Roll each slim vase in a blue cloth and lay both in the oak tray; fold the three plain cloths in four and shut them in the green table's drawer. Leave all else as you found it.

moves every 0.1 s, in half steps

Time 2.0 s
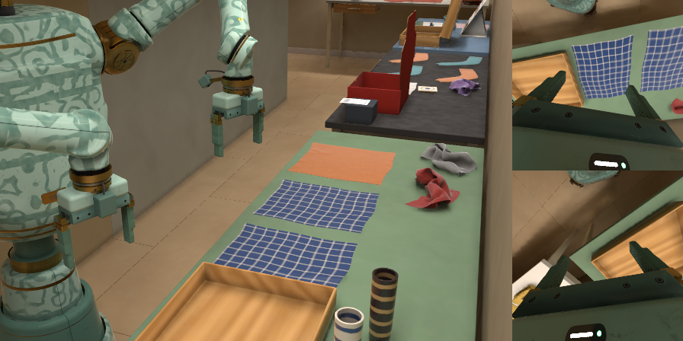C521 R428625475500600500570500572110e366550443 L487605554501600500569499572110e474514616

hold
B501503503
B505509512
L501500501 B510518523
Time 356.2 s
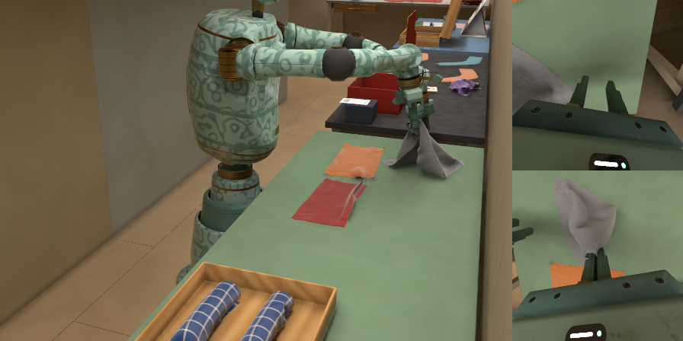C521 R622635686521598500499500400002e552576643 L646663738517597483571500570033e588591797

R487510473 L469488489504496504506e501478499
R482514462 L456482485506494506500
R479516459 L450480482507492507500
R479518459 L449484480507492507500
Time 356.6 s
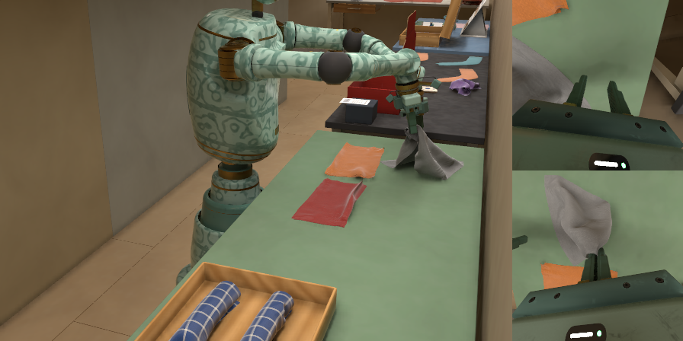C521 R618637679521598500499500400002e549578636 L638660735514598487568500573039e589586797

R482518459 L450486479507492507504
R483516463 L456492476507494507500
R484516468 L462494473506494506500
R486516472 L465500470504492504500
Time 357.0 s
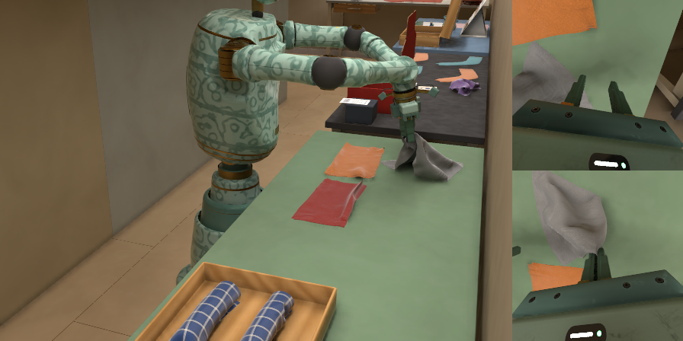C521 R615641671521598500499500400002e544580630 L629658729510599492564500577043e589583793

R486518475500500503500 L465502468503492506500
R486518475 L467502465504492507500
R486518475500500503500 L467502462504492507503
R487516476500500503500 L469504463504492504500
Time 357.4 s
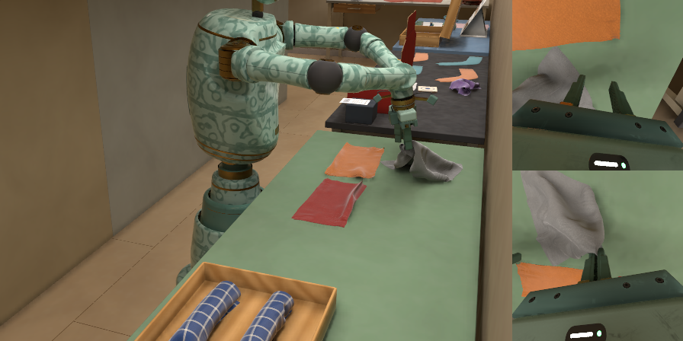C521 R612646665519598500499500400002e541582626 L622659722506600496559500581046e588583786

R487516479499500504500 L469504463504492504500
R487516479499500504500 L470504465503492506500
R489516480500500503500 L472504466503492506500
R489514483501500504500 L474504469503494503500
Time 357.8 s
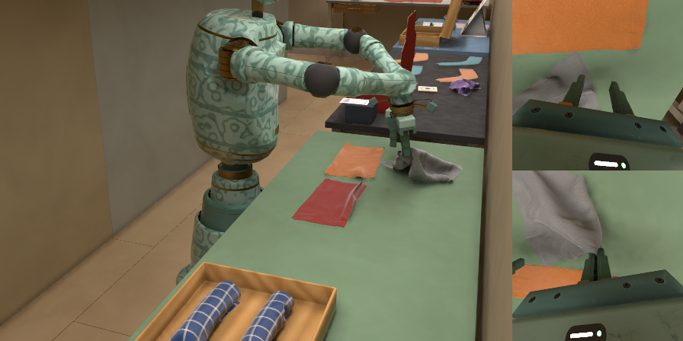C521 R610649660517599500499500400002e539583624 L616660714502600498554500584046e587584777

R489512486 L479502473503494503503
R491510489500500503500 L482502479503494503500
R494508492 L484502482
R497502494
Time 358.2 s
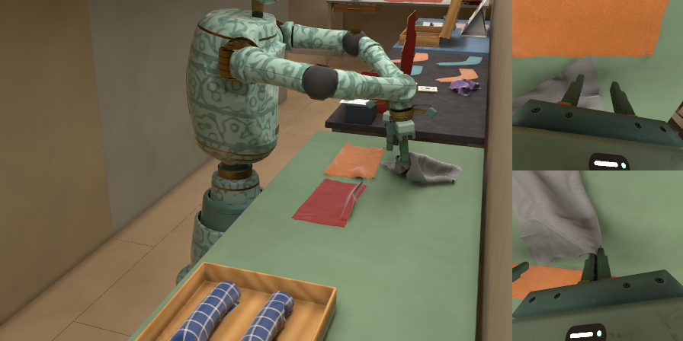C521 R608652658514599500499500400002e538584623 L612661709501600501551499586049e585584772

L497498497
hold
L499498501499500501500
hold
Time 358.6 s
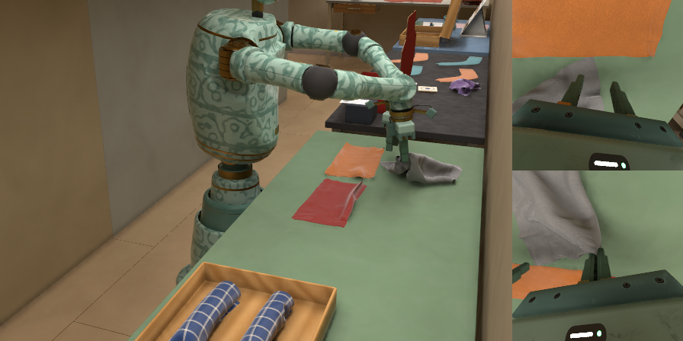C521 R608652657514599500499500400002e538584623 L612661708500600500551500586049e585585772

hold
hold
L496510490500508500500
L494522480500518500500
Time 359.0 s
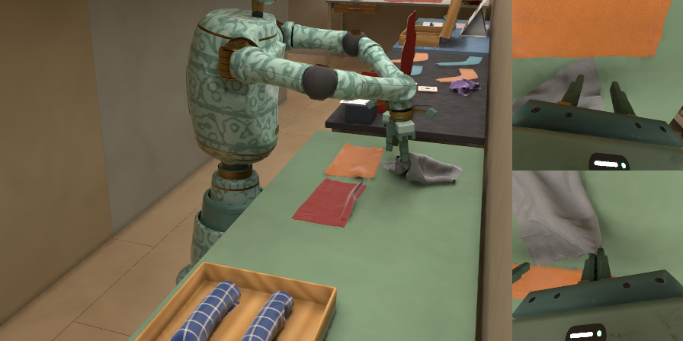C521 R608652658514599500499500400002e538584623 L611662708500600500553500585049e585585771

L491530472500524500500
L490532470500526500500e484522465
L490528473500526500500
L493522479500522497500
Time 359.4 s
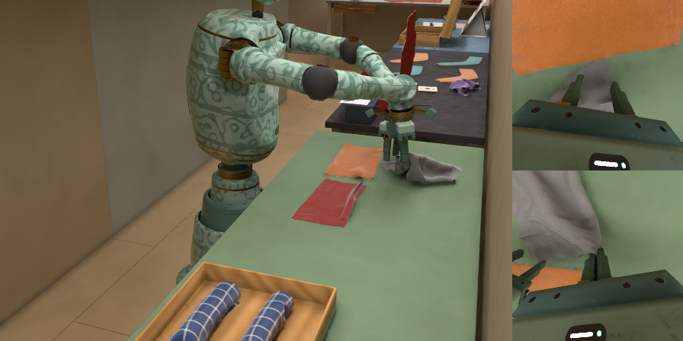C521 R608652657514599500499500400002e538584623 L610668702499600500567500574049e582591764

L497512489
hold
L500498500500500500500
hold
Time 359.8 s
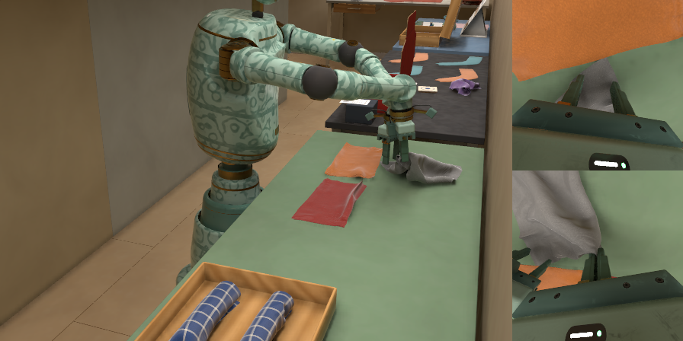C521 R608652657514599500499500400002e538584623 L610670700500600501571499570049e581592762

hold
L499504501
L499508501
L499512501
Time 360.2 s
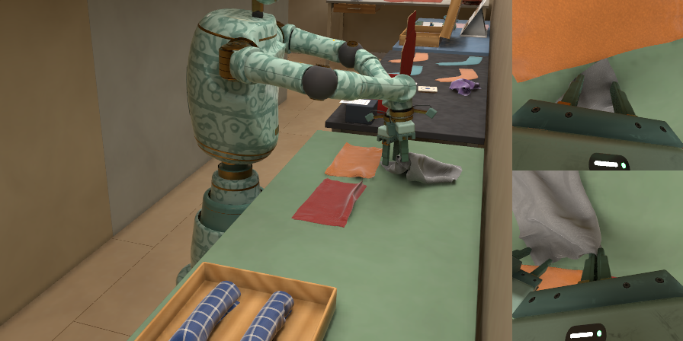C521 R608652657514599500499500400002e538584623 L610671700500600501571499570049e581593762

L497512500499500501500
L497512500
L500510500500500500497
L500506500500500500496
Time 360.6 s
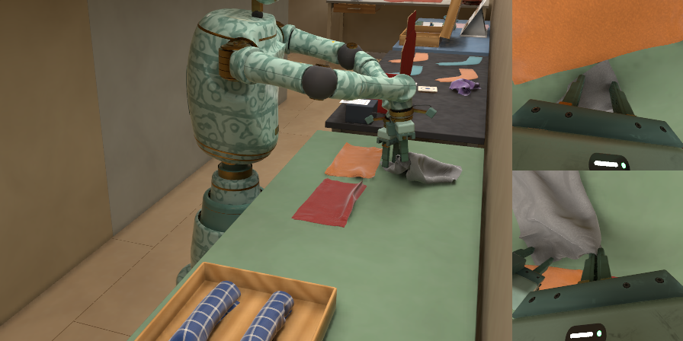C521 R608652658515599500499500400002e538584623 L609673700500600500571500570045e580594761

L499506501500500500500
L499506501500500500503
R500500500
hold
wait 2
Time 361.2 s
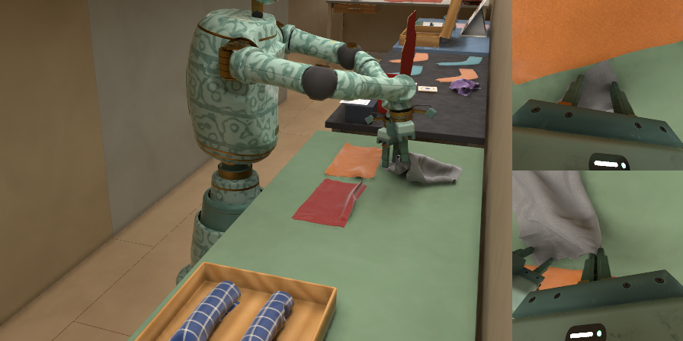C521 R608652657514599500499500400002e538584623 L609673700500600500571500570048e580594762

L499506501500500500493
hold
hold
hold
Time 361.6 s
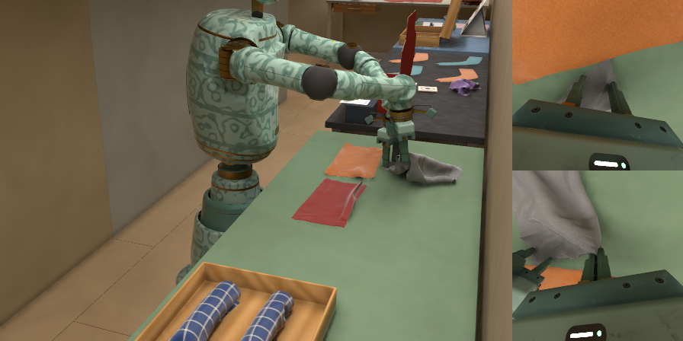C521 R608652657514599500499500400002e538584623 L609673700500600500571500570041e580594762

L499504501500500500493
hold
hold
hold
L499504501501500501492
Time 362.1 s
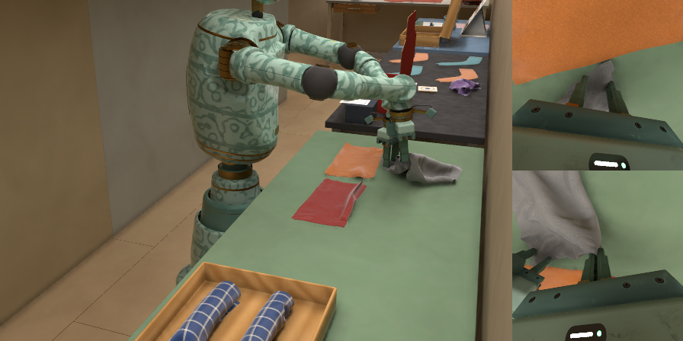C521 R608652657514599500499500400002e538584623 L609673700500600500571500570034e580594762

hold
L499504501500500500500
hold
L499504501500500500493
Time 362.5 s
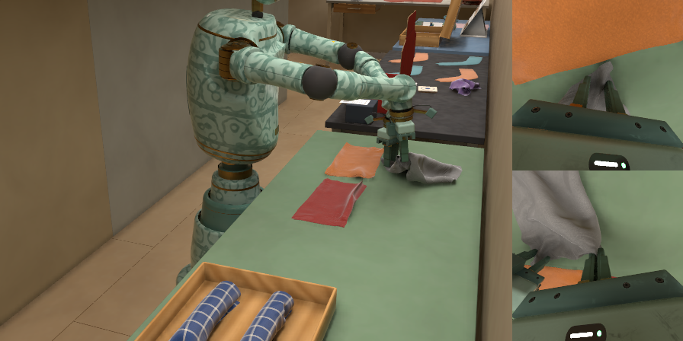C521 R608652657514599500499500400002e538584623 L609673700500600500571500570027e580594762

hold
hold
hold
L499504501500500500493
hold
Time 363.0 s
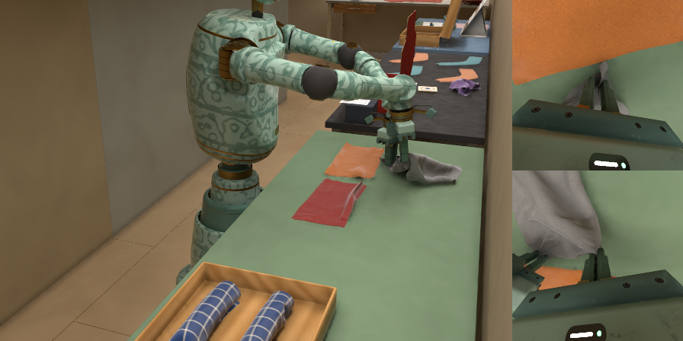C521 R608652657514599500499500400002e538584623 L609673700500600500571500570013e580594762

hold
hold
L500504500500500500495
hold
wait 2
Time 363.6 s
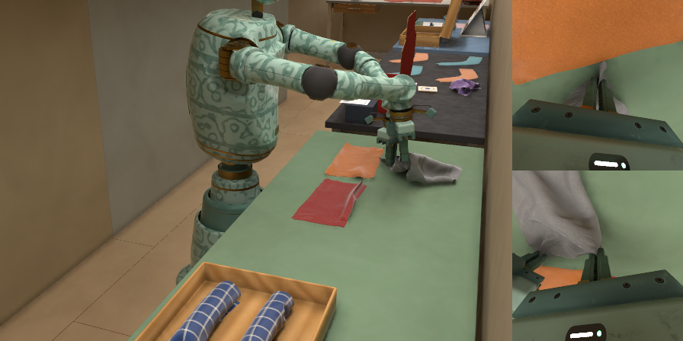C521 R608652657514599500499500400002e538584623 L609673700500600500571500570006e580594762

L499504501500500500495
hold
hold
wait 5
R499496501499498504500 L503492503
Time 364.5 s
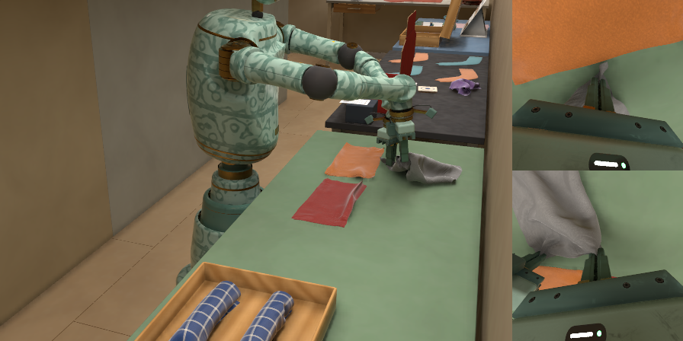C521 R608652657514599500499500400002e538584623 L609673700500600500571500570002e580594762

R497492503499496510500 L507480507
R497490503499494513500 L510466510
R496490501500492514500 L510458510
R496488501499492516500 L511452508
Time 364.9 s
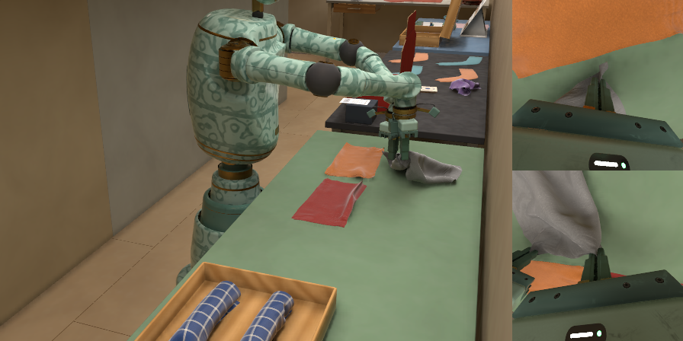C521 R608650658506600500504500400002e541582625 L611667702500600499571500570002e582591764

R496484501499492516500 L513452510501502501500
R496482504499492516500 L514448511
R496482504499492516500 L511448511
R499480507499490510500 L511450511501502499500
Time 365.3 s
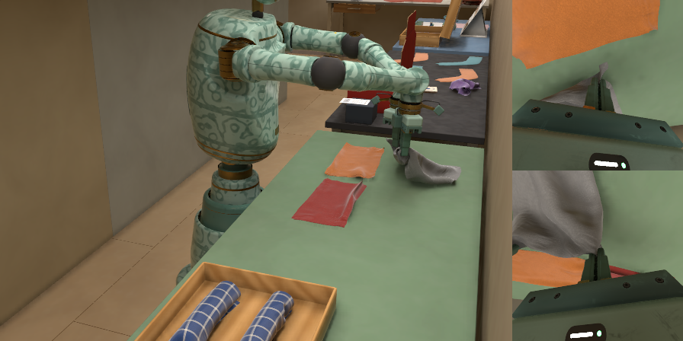C521 R607647659494600499510500400002e545579630 L614656704500600500572500569002e584585767

R501476507500490503500 L514450511
R501472507500488497500 L514446511500502500500
R504468507501488496500 L514446511500502500500
R504462510500488494500 L514446514500504500500e503466506
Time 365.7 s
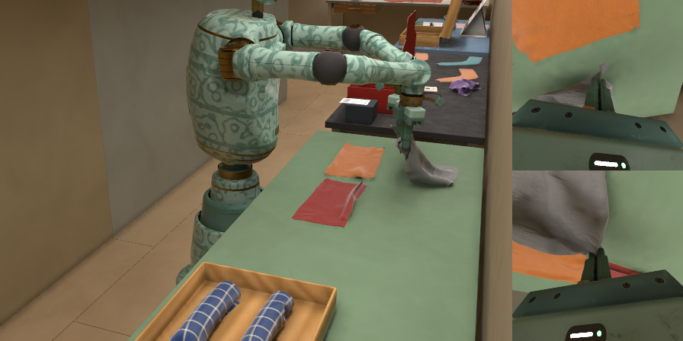C521 R608641660495600499518500402002e545576631 L617645706500600500573500568002e585579769

R504458510501488493500 L516444516
R504456510503488494500 L514442514500502500500
R503456511501490496500 L510442513
R504452513500492497500 L509444511
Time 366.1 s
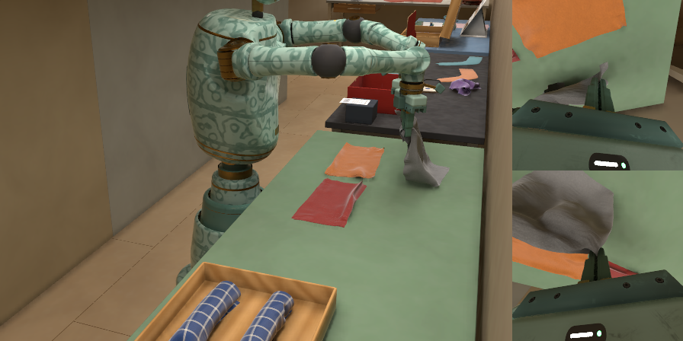C521 R609632662499600500526500404002e544571631 L620633709500600500574500567002e585572772

R504450510500492497500 L507442513
R503446508501494499500 L504440513
R501440510500494500500 L501436513
R501436510500494500500 L500434511503502500500
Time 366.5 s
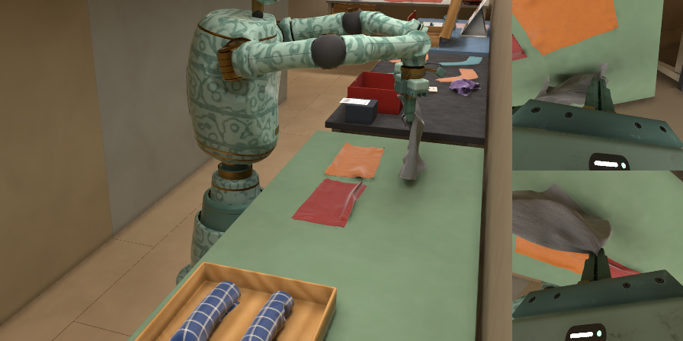C521 R610621664500600500531500405002e544565633 L621620711500600499574500567002e584565774

R503432511500494500500 L500432511
R501430510500496500500 L499434510500500500500
R500430508500496500500 L499436510
R500436508500496500500 L499442510
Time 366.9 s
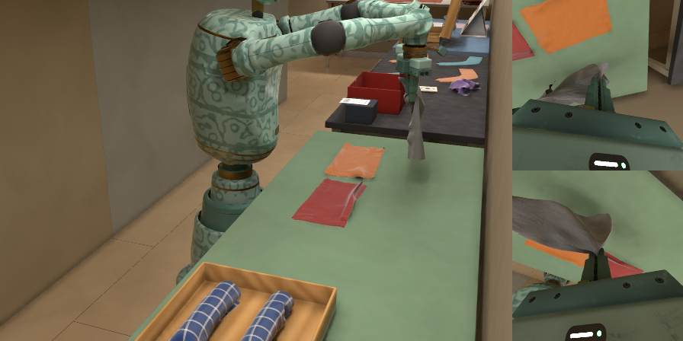C521 R610606666500600500535500406002e544557636 L621606714500600500575500567002e582558774

R500442508 L500448508
R500452506499498501500 L500456506
R500464506 L499466504
R500480503500498500500 L499480501
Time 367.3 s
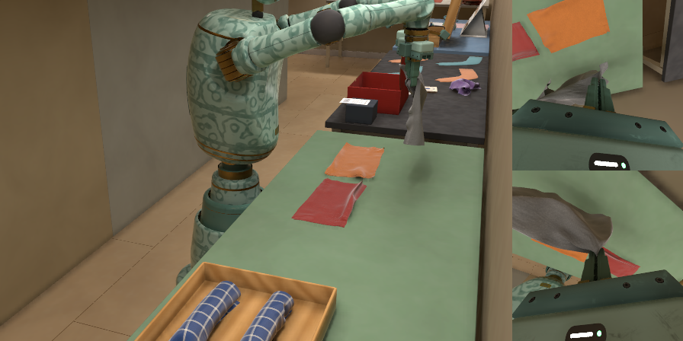C521 R610596668500600500536500407002e544551640 L622596715500600500575500566002e581554773

hold
hold
L499500501
R499498501
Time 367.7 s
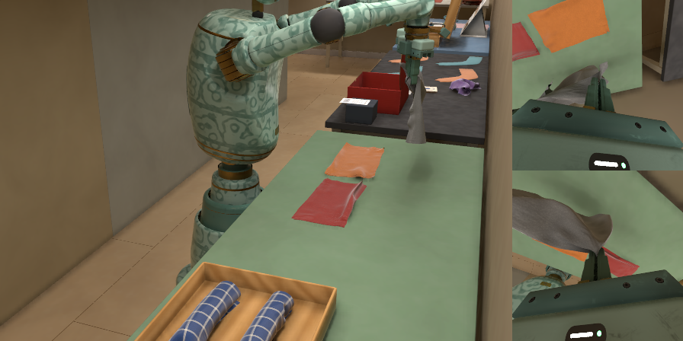C521 R610595668500600500537500407002e544551640 L622596715500600500575500566002e580553773

hold
hold
hold
hold
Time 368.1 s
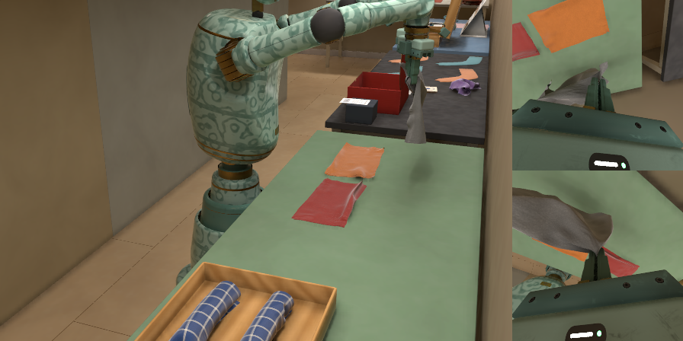C521 R610595668500600500537500407002e544551640 L622596715500600500575500566002e580553773

hold
hold
hold
hold
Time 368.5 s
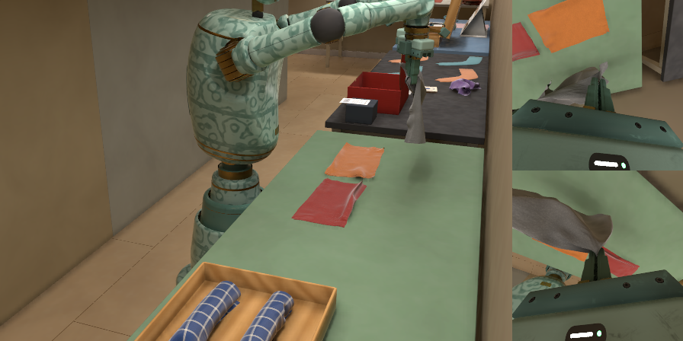C521 R610595668500600500537500407002e544551640 L622596715500600500575500567002e580553773

hold
hold
hold
hold
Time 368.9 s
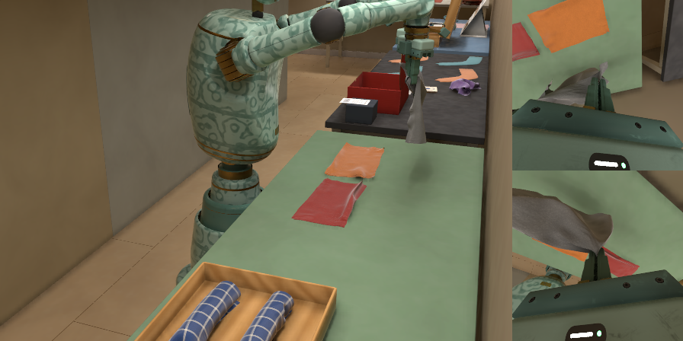C521 R610595668500600500537500407002e544551640 L622596715500600500575500566002e580553773

hold
B499499500
B496494497
B491485493
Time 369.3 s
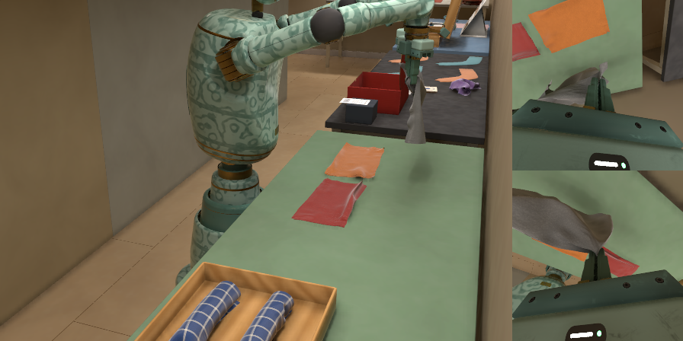C521 R610595667499600500536500407002e543551640 L621596714500600499575501566002e580553772

B485476489
B479469486
B476464484
B475463484
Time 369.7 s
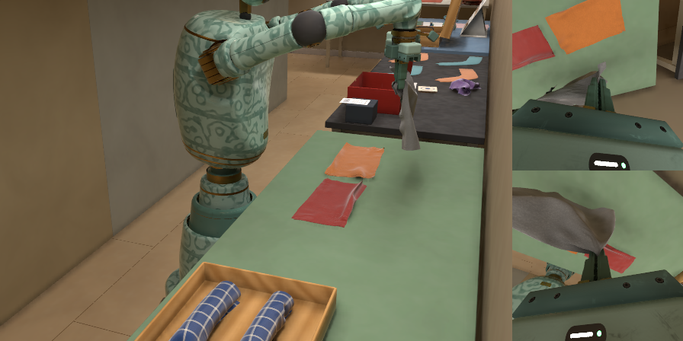C521 R595595652500600500533500406002e528551627 L609596698500600500577500563002e570553758

B476465484
B479469486
B484475489
B491485493
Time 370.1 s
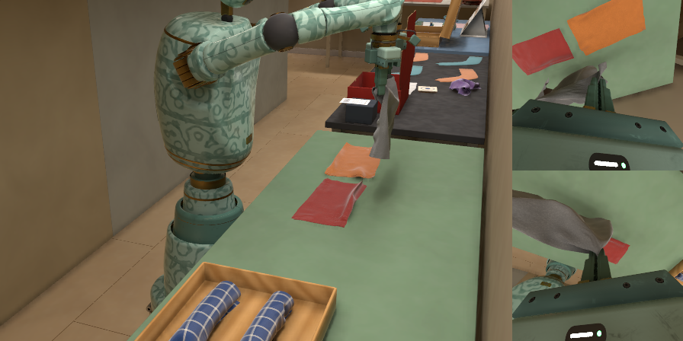C521 R579595636500600500529500404002e512551614 L594595682500600500580500560002e559553743

B497494497
B500495499
B500490500
B500482500
